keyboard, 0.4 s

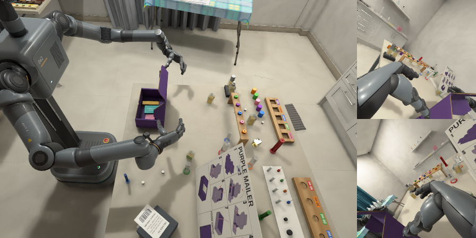R 6 770 557, -6 20 98, 100 5 5, 86, tips 17 -4 124, 28 98 125, 6 100 125, -17 97 121. L 23 773 949, -12 21 -97, -99 -6 11, 83, tips 17 4 124, 28 -92 127, 6 -99 125, -17 -98 121. Base. Camera 941, 5 80 60, 100 -6 0

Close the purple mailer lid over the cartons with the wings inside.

R> a9 w19 q3 x15 thumb 0 7 0 index 0 -6 0 middle 0 -7 0 ring 1 -7 0 L> a10 s18 e3 z8 thumb 0 7 -2 index 0 9 -1 middle 0 8 -1 ring 0 8 0
